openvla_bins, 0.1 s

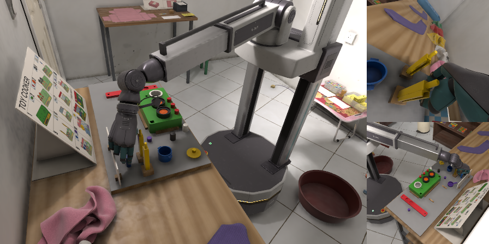R -174 105 782, -19 78 60, 3 61 -79, 24, tips 15 28 122, 24 67 123, 6 67 123, -9 31 78, -19 32 70. Base. Camera 1473, 4 -79 -61

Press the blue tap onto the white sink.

128 129 130 128 128 128 67 128 128 128 128 128 128 128 128 128 128 128 128 128 128 128 128 128 128
